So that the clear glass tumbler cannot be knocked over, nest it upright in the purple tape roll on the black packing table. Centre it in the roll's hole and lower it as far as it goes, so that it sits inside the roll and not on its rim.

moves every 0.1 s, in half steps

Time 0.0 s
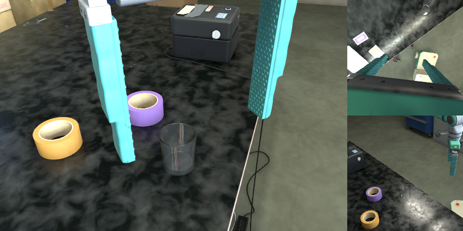C535 R505547308500600500591500542128e560479387

hold
R501506512
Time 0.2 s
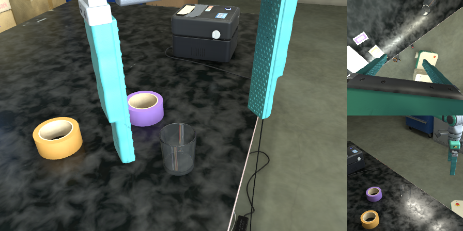C535 R505547308500600500591500542128e560479387

R502516530502498502500
R503528552504494502500
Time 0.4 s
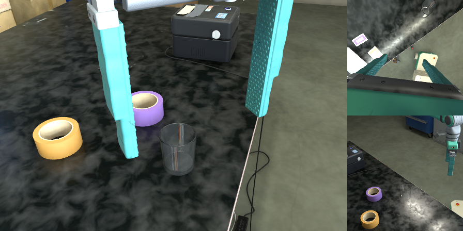C535 R505549311499600501591500542128e562480389

R504540570506492502500
R503546584508490504500
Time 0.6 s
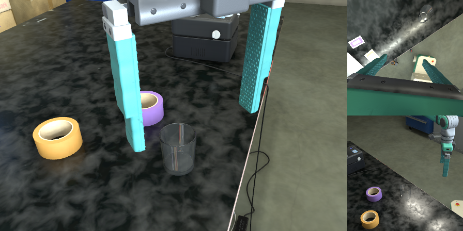C535 R505555321498600503589500546128e566482393

R505550590510488507500
R505552594512488509500
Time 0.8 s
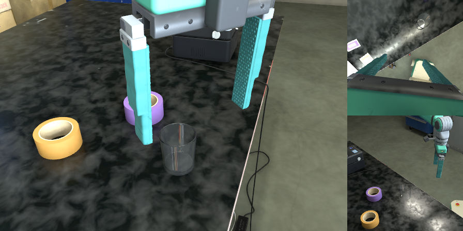C535 R506561331495600507586501550128e571485399

R505550594512486509500
R503550592512484509500
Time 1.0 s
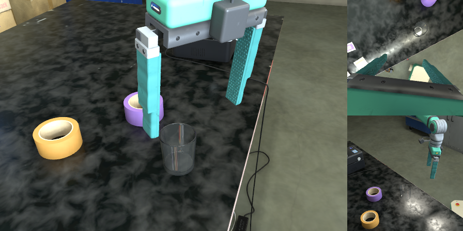C535 R506566342491599511583502556128e577487404

R503552592514486509500
R503554590514486507500
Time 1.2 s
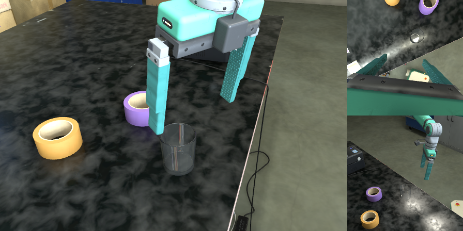C535 R506572352487598515580501560128e583489408

R501556590512486507500
R499560586510488509500
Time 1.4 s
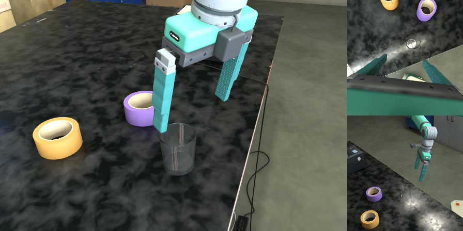C535 R506579362484597518576501564128e588492411

R497566582510488509500
R496568572510490505500
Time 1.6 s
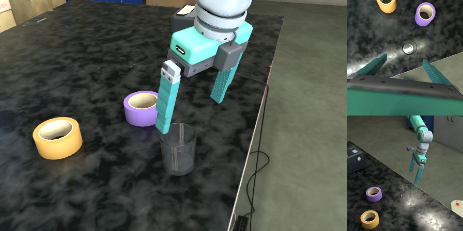C535 R506585369481596520574501567128e593496414

R493568560508494504500
R492560544
